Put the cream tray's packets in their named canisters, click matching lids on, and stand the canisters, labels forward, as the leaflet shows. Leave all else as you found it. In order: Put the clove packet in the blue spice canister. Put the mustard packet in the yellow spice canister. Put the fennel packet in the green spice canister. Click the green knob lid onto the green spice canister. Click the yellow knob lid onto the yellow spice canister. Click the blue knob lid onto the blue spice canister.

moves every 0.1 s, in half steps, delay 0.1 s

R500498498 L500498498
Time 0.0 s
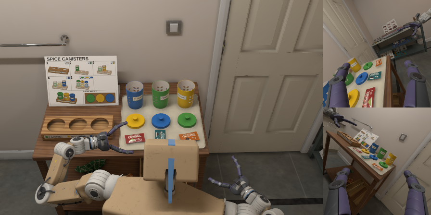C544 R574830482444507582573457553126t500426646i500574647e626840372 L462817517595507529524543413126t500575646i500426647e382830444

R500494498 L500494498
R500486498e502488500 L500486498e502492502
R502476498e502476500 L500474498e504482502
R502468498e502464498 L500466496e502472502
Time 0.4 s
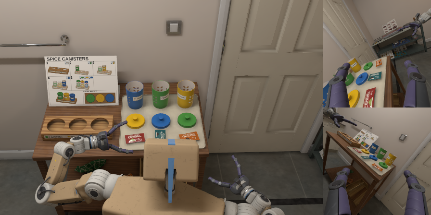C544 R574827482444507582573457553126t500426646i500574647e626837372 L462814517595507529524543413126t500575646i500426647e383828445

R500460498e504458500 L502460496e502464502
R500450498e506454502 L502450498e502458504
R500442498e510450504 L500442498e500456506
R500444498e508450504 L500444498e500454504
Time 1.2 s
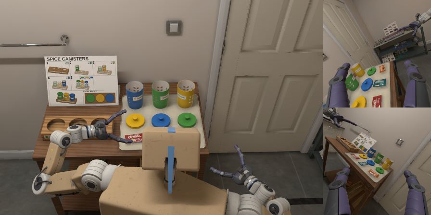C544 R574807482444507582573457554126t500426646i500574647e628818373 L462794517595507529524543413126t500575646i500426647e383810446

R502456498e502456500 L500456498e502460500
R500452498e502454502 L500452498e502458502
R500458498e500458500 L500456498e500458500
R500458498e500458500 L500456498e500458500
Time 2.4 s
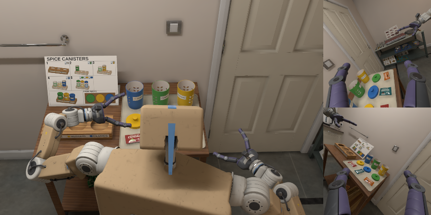C544 R574780482444507582573457553126t500426646i500574647e629790373 L462767517595507529524543413126t500575646i500426647e384783446

R500458498e500456500 L500458498e502458500
R500466498e496460496 L500466498e502462498
R500476496e496470496 L500474498e502472498
R502486498e500486498 L500486498
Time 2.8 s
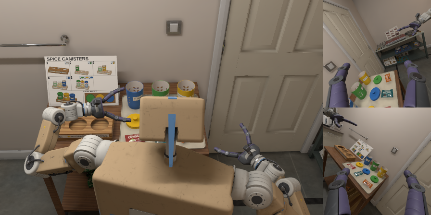C544 R574773482444507582573457554126t500426646i500574647e628781372 L462760517595507529523543413126t500575646i500426647e385775445

R502494498e502496502
hold
hold
hold
hold
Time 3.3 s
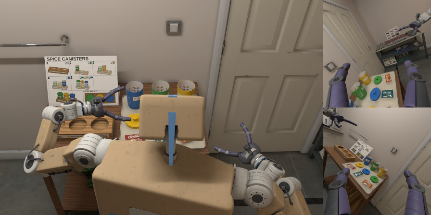C544 R574773482444507582573457554126t500426646i500574647e628781372 L462760517595507529524543413126t500575646i500426647e384775446

B502498499
B508491497
B517482495
B525474493
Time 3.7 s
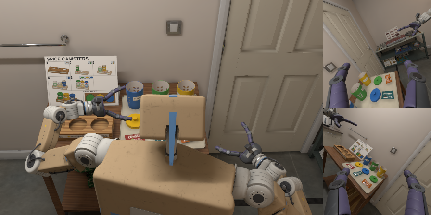C544 R578772483445507583573457553126t500426646i500574647e633781373 L466760519596507528523543413126t500575646i500426647e389775449

B532467491
B537461488
B542455487
B545452486
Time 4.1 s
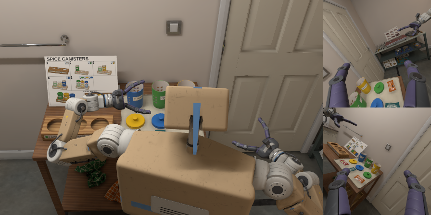C544 R601773492447507585575457550126t500426646i500574647e651781380 L490760532596507525520543412126t500575646i500426647e410775464

B545452486
B544453486
B542456487
B539460488
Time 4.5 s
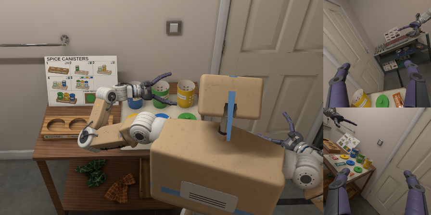C544 R629773502451507587577457547126t500426646i500574647e674781387 L520760546597507521516543411126t500575646i500426647e437775481

B532467491
B525473493
B517482495
B509491497
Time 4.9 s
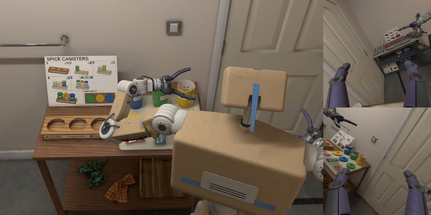C544 R646773507453507588578458546126t500426646i500574647e687780391 L538760553598507519514543411126t500575646i500426647e452775489

hold
hold
hold
hold
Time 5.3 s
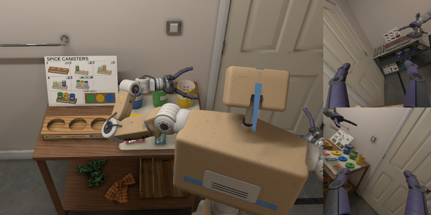C544 R646772507453507588578457545126t500426646i500574647e688781392 L538760553598507519514543411126t500575646i500426647e454775491

hold
hold
L499496496
hold
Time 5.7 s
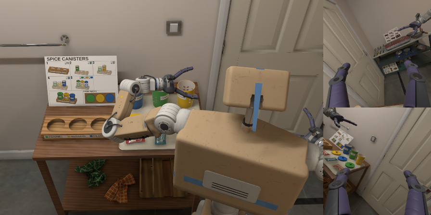C544 R646773507453507588578457546126t500426646i500574647e688781392 L538760554598507519514543411126t500575646i500426647e454775491

hold
hold
L500510502496498501500t500492500i500509500
L501524508492496503500t500488500i500512500
L502546516487494506500t500489500i500511500
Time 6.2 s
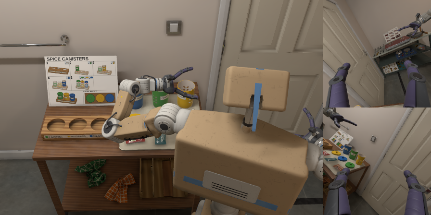C544 R646773507453507588578457546126t500426646i500574647e688781392 L538762554598508520515541410123t500570646i500431647e454776490

L503566522483492508500t500491500i500511500
L503588524477490511500t500493500i500511500
L501604524474488514500i500511500
L498614516474488516500t500495500i500511500
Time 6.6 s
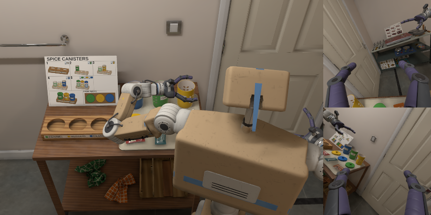C544 R646773507453507588578457546126t500426646i500574647e688781392 L539778559596517524518529406096t500558646i500445647e455777491

L497614508474488518500t500494500i500504500
L494616501475488521500t500493500i500504500
L491616493475490521500i500500499
L486614486477492521500i500512499
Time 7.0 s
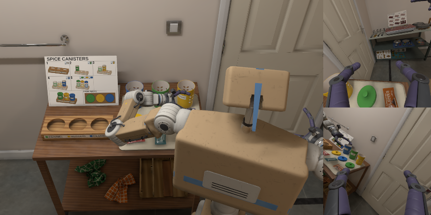C544 R646773507453507588578457546126t500426646i500574647e688781392 L538804561591533526523513404083t500551646i500452647e457780491

L484612482479492523500i500502500
L481612480481494523500t500498499
L482606482484496520500t500497500
L484592486488498518500t500498500
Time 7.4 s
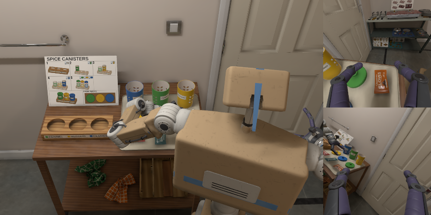C544 R646773507453507588578457546126t500426646i500574647e688781392 L534829558583550524526502404076t500548646i500455647e460782491

L487578490492498515500
L491556493497498510500i500499500
L493532495499500508500
L496514497
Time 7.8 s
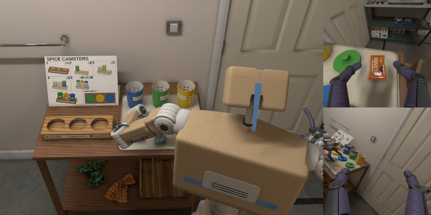C544 R646773507453507588578457546126t500426646i500574647e688781392 L531845556578558522527500404076t500547646i500454647e463784492

hold
hold
hold
hold
hold
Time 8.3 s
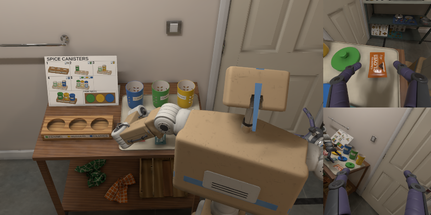C544 R646773507453507588578457546126t500426646i500574647e688781392 L531846556577559522527500404076t500547646i500454647e463784492

hold
L500494498
hold
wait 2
L504510497
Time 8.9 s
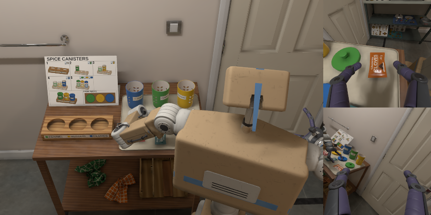C544 R646773507453507588578457546126t500426646i500574647e688781392 L531845556577559522527500404076t500547646i500454647e463784492

L510524499
L516544502
L519558504500498500500
L515556504
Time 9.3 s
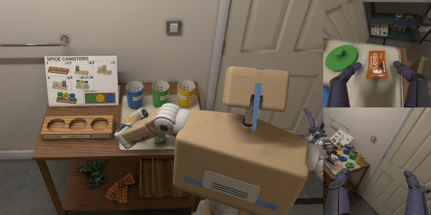C544 R646773507453507588578457546126t500426646i500574647e688781392 L534855557578559522527500404076t500547646i500454647e468788494

L510544503t500495500i500506500
L504530499t500489500i500512500
L502514498t500489500
Lt500489500i500512500
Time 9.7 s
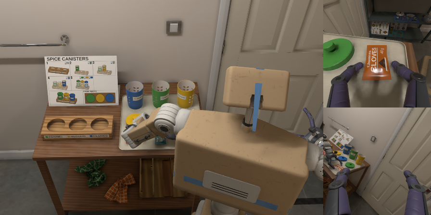C544 R646773507453507588578457546126t500426646i500574647e688781392 L535862557578559522528500404059t500538646i500462647e472790497

Lt500488500i500512500
L498500498500500500500t500488500i500512500
Lt500491500i500509500
Lt500495498i500508498
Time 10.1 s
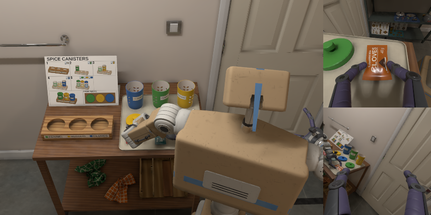C544 R646773507453507588578457546126t500426646i500574647e688781392 L535862557578559522528500404045t500530647i500469648e473790497

Lt500490497i500515496
Lt500487496i500519495
Lt500488497
Lt500490498
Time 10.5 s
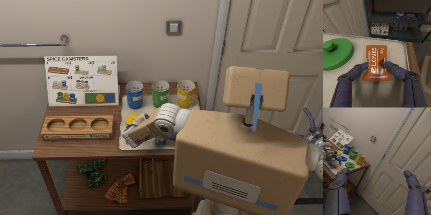C544 R646773507453507588578457546126t500426646i500574647e688781392 L536862557578559522528500404030t500525645i500478645e473790497

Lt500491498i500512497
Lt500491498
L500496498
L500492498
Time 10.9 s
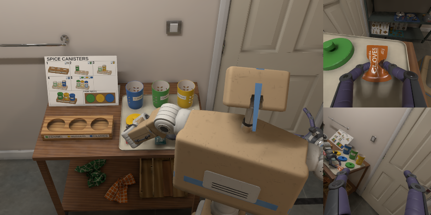C544 R646773507453507588578457546126t500426646i500574647e688781392 L535862557578559522528500404024t500521645i500480645e473790497

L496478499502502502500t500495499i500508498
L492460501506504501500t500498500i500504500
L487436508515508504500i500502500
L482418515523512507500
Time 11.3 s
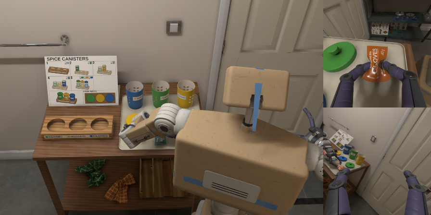C544 R646773507453507588578457546126t500426646i500574647e688781392 L534854558577559523525505403026t500522646i500479646e468787495

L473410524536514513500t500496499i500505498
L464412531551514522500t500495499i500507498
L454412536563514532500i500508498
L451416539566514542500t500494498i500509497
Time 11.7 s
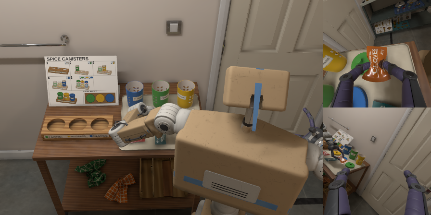C544 R646773507453507588578457546126t500426646i500574647e688781392 L526836565570562537511541410026t500521646i500479646e457779490

L451418543565514550500t500493498i500510497
L451420545562516554500t500492498i500511497
L448422547554516557500t500493498
L442428550544514561500
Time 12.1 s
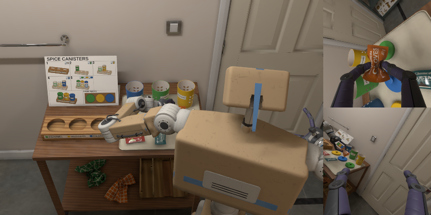C544 R646773507453507588578457546126t500426646i500574647e688781392 L514820576550565558477574437021t500519645i500482646e448768489

L437436557537512564500i500508498
L430444564529510565500t500496499i500505499
L423450571521508566500t500497499i500504499
L419454571515508565500t500498500i500503499
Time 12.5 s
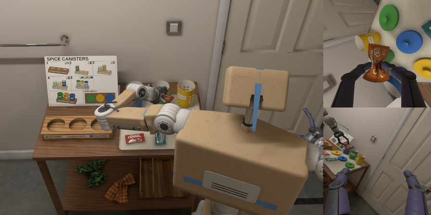C544 R646773507453507588578457545126t500426646i500574647e688781392 L499808590523568569438565457021t500520646i500481646e447757498

L419456571508508563500i500502499
L419458571502508564500t500498500
L421468573496508561500i500502500
L423482573491508558500t500498499
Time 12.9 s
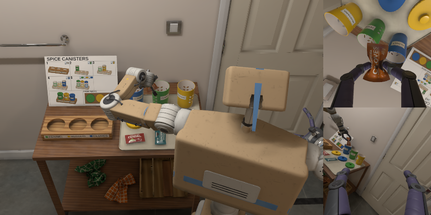C544 R646773507453507588578457545126t500426646i500574647e688781392 L480800606496571570412531463025t500521646i500479647e453756510

L426498568490508550500
L437512557491508538500
L451518543495506525500
L469516526498504512500t500496499i500505498
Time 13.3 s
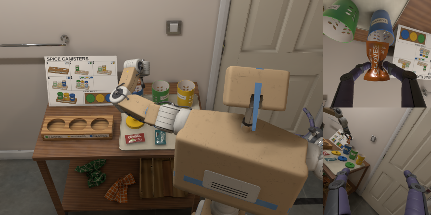C544 R646773507453507588578457546126t500426646i500574647e688781392 L465802619479572566405502468027t500522646i500478647e461756519

L485510512i500506498
L498504502
Lt500495499i500506498
hold
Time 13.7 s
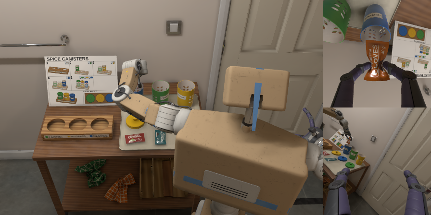C544 R646773507453507588578457546126t500426646i500574647e688781392 L463804621478572566405500469025t500521646i500479647e462756520

Lt500496499
Li500505499
Lt500497499i500504499
Lt500498499
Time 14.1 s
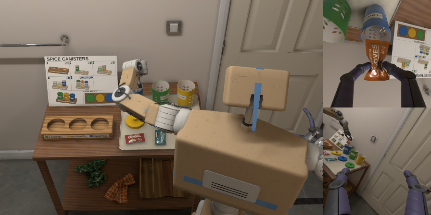C544 R646773507453507588578457546126t500426646i500574647e688781392 L463804621478572566405500469024t500520646i500479647e462756520

L501496496i500503499
hold
Li500504499
Lt500495499i500507499
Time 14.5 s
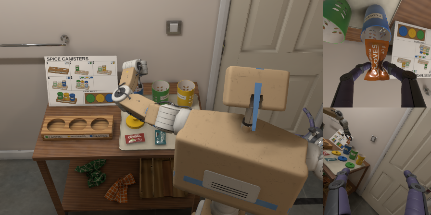C544 R646773507453507588578457546126t500426646i500574647e688781392 L463804621478572566405500469026t500521646i500478647e462756520

hold
L502500500
L503508506i500506498
L502524512
